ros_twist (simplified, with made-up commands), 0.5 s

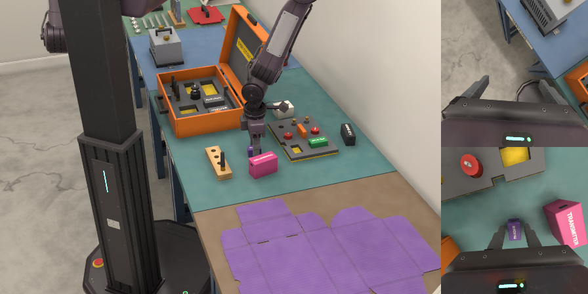R 105 -378 826, 0 0 -100, -86 -51 0, 42. L 338 336 970, 34 0 -94, 0 -100 0, 110. Base. Camera -1229 -908 1817, 74 36 -57, 42 -91 -3

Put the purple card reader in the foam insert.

right_twist: {linear: {x: -0.001, y: 0.000, z: 0.001}, angular: {x: 0.00, y: 0.00, z: 0.00}}
right_gripper: {position: 0.000}
left_twist: {linear: {x: 0.000, y: 0.000, z: 0.000}, angular: {x: 0.00, y: 0.00, z: 0.00}}
left_gripper: {position: 0.110}
cmd_vel: {linear: {x: 0.000, y: 0.000}, angular: {z: 0.000}}
